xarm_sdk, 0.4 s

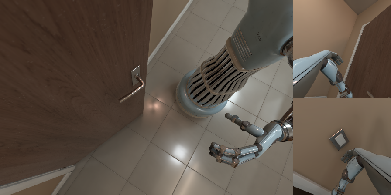R 510 -248 1188, 89 28 -37, 19 -95 -24, 108, tips 16 23 126, 25 155 127, 7 155 127, -11 156 122, -28 156 103. L 444 366 1151, 67 -65 -37, -74 -56 -37, 108, tips 16 -23 126, 25 -155 127, 7 -155 127, -11 -156 122, -28 -156 103. Camera 690 351 1624, -10 -27 -96, -97 22 4
right.set_servo_cartesian([510.0, -248.3, 1187.6, -146.7, -63.8, -19.0])
right.set_gripper_position(850)
right.move_thumb(16.1, 22.8, 126.3)
right.move_index(24.9, 155.3, 127.3)
right.move_middle(6.6, 155.1, 127.3)
right.move_ring(-11.4, 155.8, 122.5)
right.move_little(-28.0, 155.9, 103.0)
left.set_servo_cartesian([444.0, 366.4, 1150.7, -134.5, -58.6, -93.9])
left.set_gripper_position(850)
left.move_thumb(16.1, -22.9, 126.4)
left.move_index(24.9, -155.3, 127.3)
left.move_middle(6.5, -155.1, 127.3)
left.move_ring(-11.4, -155.8, 122.5)
left.move_little(-28.0, -155.7, 103.1)

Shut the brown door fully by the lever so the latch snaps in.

right.set_servo_cartesian([511.4, -248.2, 1179.3, -146.7, -63.8, -19.0])
left.set_servo_cartesian([445.1, 366.4, 1142.6, -134.5, -58.6, -93.9])
